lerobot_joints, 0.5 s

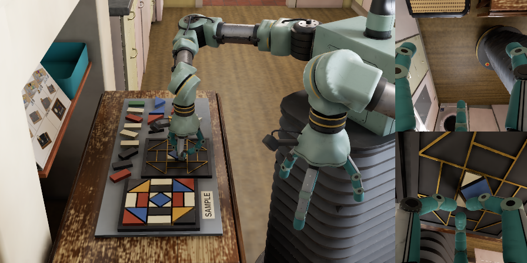R joints 83 60 -99 119 -128 94 -16, 413 -297 786, 0 0 -100, -68 -73 0, 16, tips 0 -16 132, 15 8 133, -14 7 132. L joints 113 49 -90 101 -119 131 -84, 466 275 1052, 0 0 -100, 0 -100 0, 142, tips 0 82 147, 71 -41 147, -71 -41 147. Torso joints 288. Base. Camera 1002 745 1600, -44 -73 -52, -86 51 1
{"right_j1.pos": 83.2, "right_j2.pos": 59.9, "right_j3.pos": -98.6, "right_j4.pos": 118.5, "right_j5.pos": -128.4, "right_j6.pos": 94.2, "right_j7.pos": -15.7, "right_grip.pos": 12, "right_thumb_x.pos": 0.0, "right_thumb_y.pos": -16.2, "right_thumb_z.pos": 132.5, "right_index_x.pos": 14.9, "right_index_y.pos": 8.3, "right_index_z.pos": 133.2, "right_middle_x.pos": -13.7, "right_middle_y.pos": 7.0, "right_middle_z.pos": 132.2, "left_j1.pos": 112.9, "left_j2.pos": 49.4, "left_j3.pos": -89.9, "left_j4.pos": 100.8, "left_j5.pos": -119.5, "left_j6.pos": 131.1, "left_j7.pos": -83.9, "left_grip.pos": 100, "left_thumb_x.pos": 0.0, "left_thumb_y.pos": 82.0, "left_thumb_z.pos": 146.6, "left_index_x.pos": 71.1, "left_index_y.pos": -41.0, "left_index_z.pos": 146.5, "left_middle_x.pos": -71.1, "left_middle_y.pos": -41.0, "left_middle_z.pos": 146.5, "t1.pos": 287.7, "forward.pos": 0.0, "left.pos": 0.0, "turn_left.pos": 0.0}

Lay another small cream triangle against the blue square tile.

{"right_j1.pos": 87.6, "right_j2.pos": 76.7, "right_j3.pos": -104.1, "right_j4.pos": 126.7, "right_j5.pos": -127.9, "right_j6.pos": 92.0, "right_j7.pos": -52.8, "right_grip.pos": 12, "right_thumb_x.pos": 0.0, "right_thumb_y.pos": -15.9, "right_thumb_z.pos": 132.5, "right_index_x.pos": 14.7, "right_index_y.pos": 8.0, "right_index_z.pos": 133.3, "right_middle_x.pos": -13.7, "right_middle_y.pos": 8.0, "right_middle_z.pos": 132.2, "left_j1.pos": 112.9, "left_j2.pos": 49.4, "left_j3.pos": -89.9, "left_j4.pos": 100.8, "left_j5.pos": -119.5, "left_j6.pos": 131.1, "left_j7.pos": -83.9, "left_grip.pos": 100, "left_thumb_x.pos": 0.0, "left_thumb_y.pos": 82.0, "left_thumb_z.pos": 146.6, "left_index_x.pos": 71.1, "left_index_y.pos": -41.0, "left_index_z.pos": 146.5, "left_middle_x.pos": -71.1, "left_middle_y.pos": -41.0, "left_middle_z.pos": 146.5, "t1.pos": 287.7, "forward.pos": 0.0, "left.pos": 0.0, "turn_left.pos": 0.0}
